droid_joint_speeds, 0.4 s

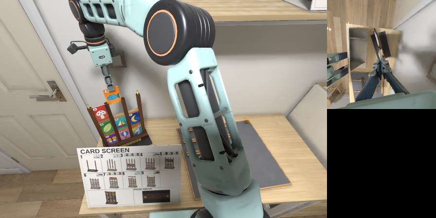R joints -17 40 29 63 -18 81 111, 532 322 425, 0 0 -100, 93 37 0, 1. Torso joints 443. Base. Camera 0 131 830, 69 -4 -72, -5 -100 0

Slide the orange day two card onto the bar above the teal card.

[0.03, 0.07, -0.02, 0.25, -0.04, -0.30, 0.05, 1.00, -0.001, 0.000, 0.000, 0.000]
